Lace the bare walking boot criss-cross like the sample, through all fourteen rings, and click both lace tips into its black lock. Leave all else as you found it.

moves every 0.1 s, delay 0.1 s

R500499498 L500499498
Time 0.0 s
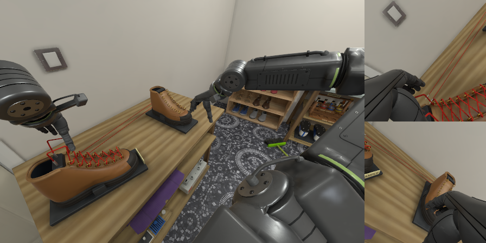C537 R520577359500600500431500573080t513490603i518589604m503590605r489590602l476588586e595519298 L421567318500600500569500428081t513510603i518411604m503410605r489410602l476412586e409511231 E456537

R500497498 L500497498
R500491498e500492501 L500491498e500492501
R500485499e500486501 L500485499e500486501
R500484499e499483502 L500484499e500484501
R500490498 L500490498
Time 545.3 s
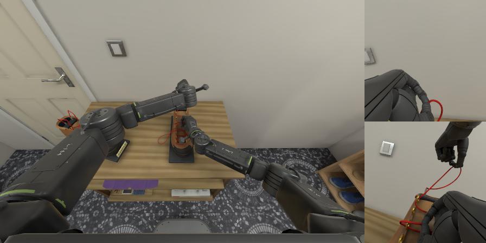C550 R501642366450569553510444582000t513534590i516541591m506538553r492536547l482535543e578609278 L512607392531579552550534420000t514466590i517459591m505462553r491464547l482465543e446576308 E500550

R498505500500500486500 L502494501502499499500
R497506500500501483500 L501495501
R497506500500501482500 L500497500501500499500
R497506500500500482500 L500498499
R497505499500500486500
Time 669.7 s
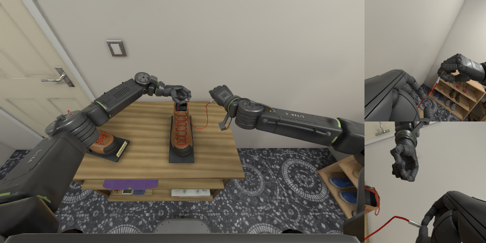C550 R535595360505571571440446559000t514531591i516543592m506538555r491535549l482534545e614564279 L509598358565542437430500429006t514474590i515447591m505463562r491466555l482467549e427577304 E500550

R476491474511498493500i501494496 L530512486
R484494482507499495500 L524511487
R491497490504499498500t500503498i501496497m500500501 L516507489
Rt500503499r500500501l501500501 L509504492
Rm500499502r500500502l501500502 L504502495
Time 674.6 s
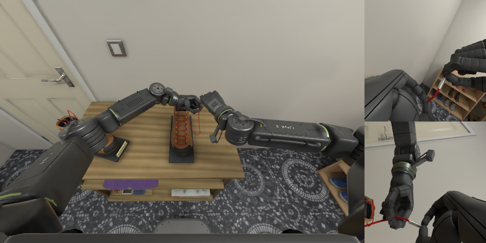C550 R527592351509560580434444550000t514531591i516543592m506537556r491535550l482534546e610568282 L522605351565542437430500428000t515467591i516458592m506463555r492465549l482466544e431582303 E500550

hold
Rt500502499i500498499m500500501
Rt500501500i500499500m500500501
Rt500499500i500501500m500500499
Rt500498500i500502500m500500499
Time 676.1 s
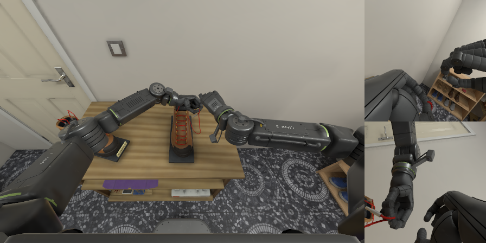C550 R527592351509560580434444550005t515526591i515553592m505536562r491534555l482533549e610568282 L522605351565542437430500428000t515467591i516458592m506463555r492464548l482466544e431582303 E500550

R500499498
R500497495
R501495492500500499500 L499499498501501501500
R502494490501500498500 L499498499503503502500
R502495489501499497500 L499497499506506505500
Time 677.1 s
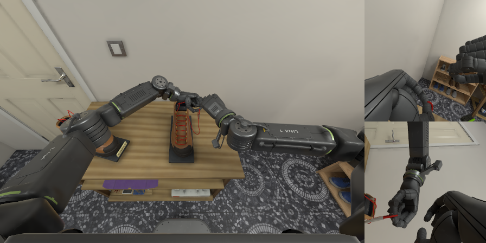C550 R527592346513555583426449545005t515526591i515553591m505536562r491534556l482533550e611567281 L521605351551558436421502439000t515467591i516458592m506463555r492464548l482466544e435577306 E500550

R490516492508494482500e492502508 L499495499514513510500e514479508
R490516493508494482500e492503508 L499495498514513511500
R490516493508494482500e491504508 L499495498514513511500
R490517493508494482500 L499495497513514511500
R490516494508494482500 L499495498513514510500
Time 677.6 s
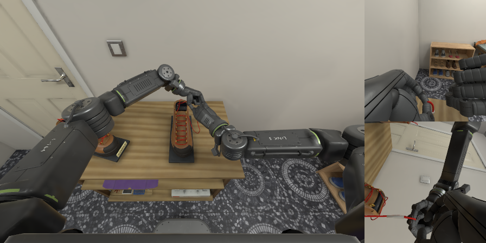C550 R523599344518540590411468532005t515526591i515553591m505536562r491534556l482533550e608569284 L520603351527577443410499456000t515467591i516458592m506463555r492464548l482466544e440568309 E500550

R491515496508494482500 L498496498513513510500
R492514499508494482500 L499496498514513510500
R493511502508495483500 L498496497514513511500
R494508504506495486500 L499495497513513510500
R496505504504497490500 L499496497512512509500e508482501
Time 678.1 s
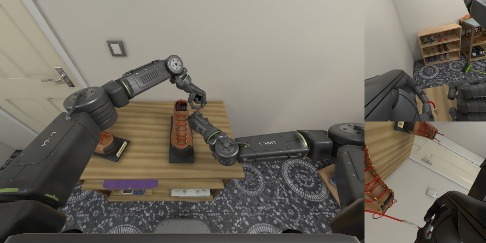C550 R519605343519523596403491521005t515526591i515553591m505536562r491534556l482533550e604571287 L519602351503590457404492475000t515467591i516458592m506463555r492464548l482466544e444561311 E500550

R497503503503498494500 L499497497510510508500e507480501
L499498497508507506500
L499498498505505504500
R499499498500500499500
hold
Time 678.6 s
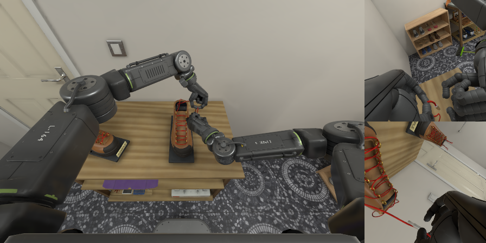C550 R518606345518517597402499518005t515526591i515553591m505536562r491534556l482533550e602571289 L518602351488595471402484487000t515467591i516458592m506463555r492464548l482466544e447554312 E500550

hold
hold
hold
R499499502
R499499506500500499500
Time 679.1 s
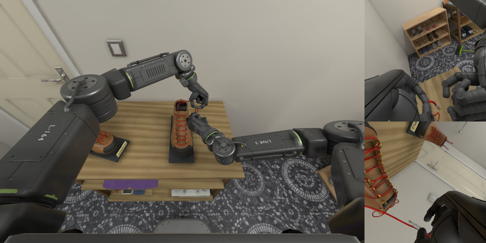C550 R518606345518517597402500518005t515526591i515553591m505536562r491534556l482533550e602571289 L518601351487595472402483488000t515467591i516458592m506463555r492464548l482466544e447554312 E500550

R499498510e497493505
R499498511500500498500
R499498509
R499499506500500498500
hold
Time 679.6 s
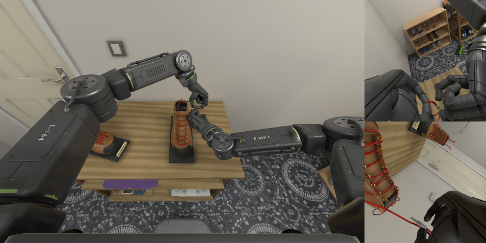C550 R518606349518517597402502518005t515526591i515553591m505536562r491534556l482533550e601569290 L518602351487595472402483488000t515467591i516458592m506463555r492464548l482466544e447554312 E500550

R499499500
hold
hold
hold
hold
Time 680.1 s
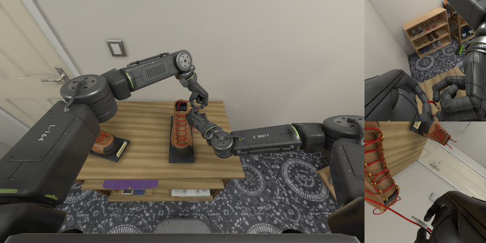C550 R518606350518516597402503518005t515526591i515553591m505536562r491534556l482533550e601568291 L518602351487595472402483488000t515467591i516458592m506463555r492464548l482466544e447554312 E500550

Rt500502499i500498500
Rt499504500i500496501
Ri500495501
Rt500503500i501495500
Rt500503500i501494500
Ri501494499
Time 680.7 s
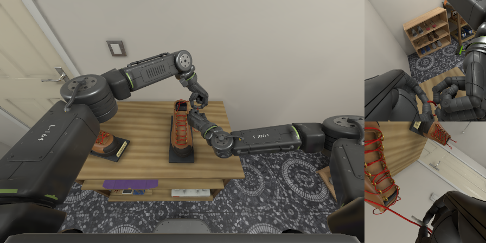C550 R518606350518517597402503518000t514530591i516547592m505536562r491534556l482533550e601568291 L518602351487595472402483488000t515467591i516458592m506463555r492464548l482466544e447554312 E500550

Rt500499499i500499499
Rt501502497i501497497m500500499r500500499l500500499
Rt501504497m500500497r500500497l501500498
Rt501505498i501496498
Ri500497499m500500497l501500498
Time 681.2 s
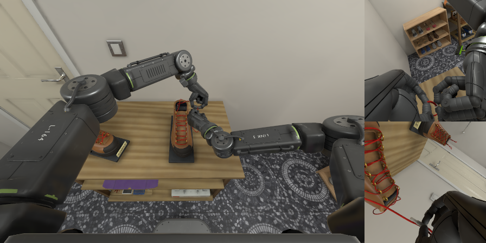C550 R518606350518517597402503518000t515531589i516545591m505536560r492534554l482533548e601568291 L518602351487595472402483488000t515467591i516458592m506463555r492464548l482466544e447554312 E500550

Rm500500497r500500498l500500498
Ri500496498r500500498
Rm500500497r500500498l500500498
hold
Rr500501498l500501498 Lt500498498i500501498m500500501r500500501l500500501
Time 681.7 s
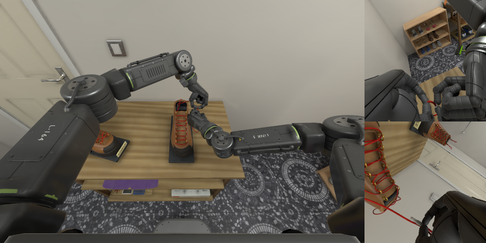C550 R518606350518517597402503518000t515531590i516545592m505536556r492534551l482533546e601568291 L518602351487595472402483488000t515467591i516458592m506463555r492464548l482466544e447554312 E500550

Rm500501499 Lt500503499i499495499m500500504r500501504l500501503
Lt500507500i499490500m500502505r500502506l501502506
Lt500507500i499490500m499500506r500501505
Rm500500499r500501499l500501500 Lr500500504l500500503
Lt500502500i500498500m500500502r500500502l500500501
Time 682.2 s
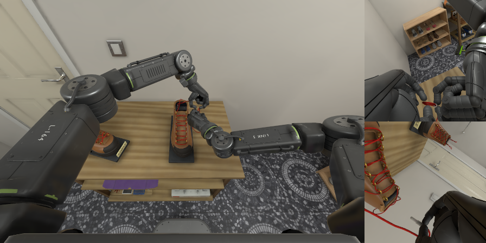C550 R518606350518517597402503518000t515531590i516545592m505537555r492535549l482534544e601568291 L518602351487595472402483488005t514473590i515448591m505464561r492466554l482468549e447554312 E500550

Lm500500501
hold
hold
hold
hold
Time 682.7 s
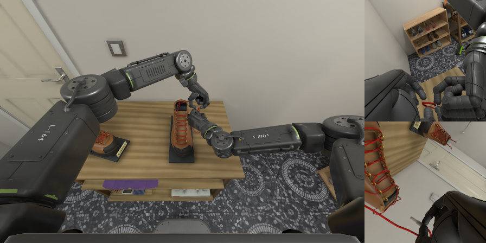C550 R518606350518517597402503518000t515531590i516545592m505537554r492536548l482535544e601568291 L518602351487595472402483488007t514474590i515447592m505464562r492466555l482467550e447554312 E500550

hold
hold
hold
hold
hold
